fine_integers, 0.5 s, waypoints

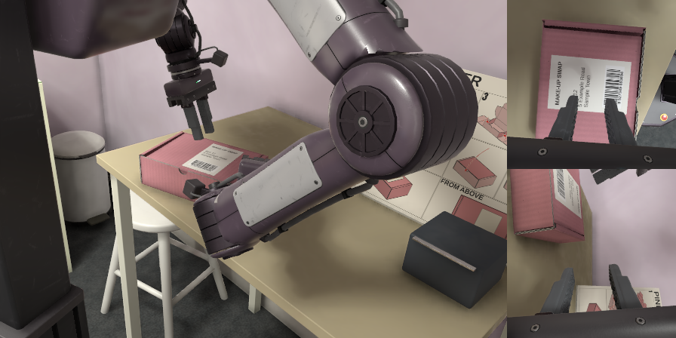R 276 -182 132, 92 34 -19, 21 -1 98, 40. L 391 2 133, 1 -31 -95, -100 4 -3, 31. Base. Camera -423 -503 551, 80 38 -47, 45 -89 5
27589,-18156,13166,12123,16007,13964,4017,39092,241,13347,20137,-21051,3467,3100,0,0,0

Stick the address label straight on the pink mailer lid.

27558,-17985,13183,12115,16016,13942,4017,38375,12243,17340,19712,-20502,3988,4500,-12,4,2
